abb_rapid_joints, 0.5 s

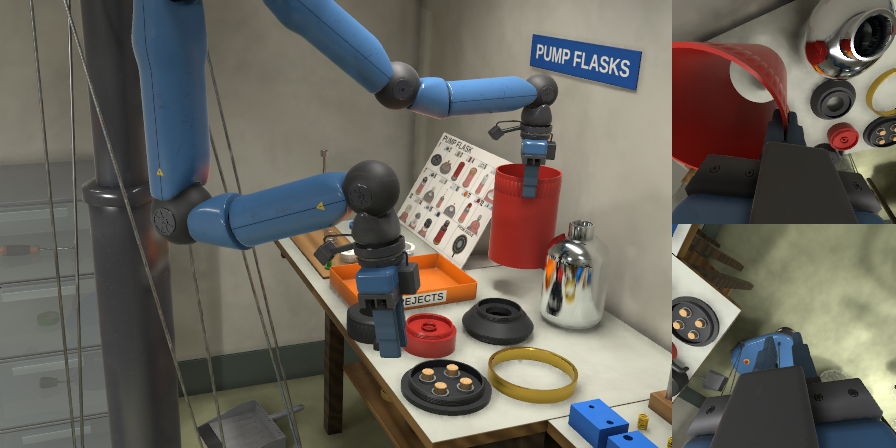R joints 16 -7 118 1 -102 -7, 412 -304 236, 17 -3 -98, -15 -99 0, 24. L joints 22 43 51 0 -94 -22, 631 434 257, 0 -1 -100, 0 -100 1, 7. Torso joints 801. Base. Camera 499 -1236 735, -17 93 -33, 98 19 2
T_ROB_R: MoveAbsJ [15.7,-6.6,118.4,1.2,-101.7,-7.0], vmax, fine, tool0;
T_ROB_R: g_MoveTo 23.6;
T_ROB_L: MoveAbsJ [21.7,43.0,50.7,0.3,-94.0,-21.9], vmax, fine, tool0;
T_ROB_L: g_MoveTo 6.9;
Set_torso [801.1];
Set_base [0.0,0.0,0.0];

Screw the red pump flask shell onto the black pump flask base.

T_ROB_R: MoveAbsJ [15.6,-7.0,117.2,1.2,-100.2,-6.9], vmax, fine, tool0;
T_ROB_L: MoveAbsJ [21.6,43.3,49.0,-0.1,-92.5,-21.8], vmax, fine, tool0;
T_ROB_L: g_MoveTo 0.0;
Set_torso [837.1];
Set_base [0.1,0.1,0.0];
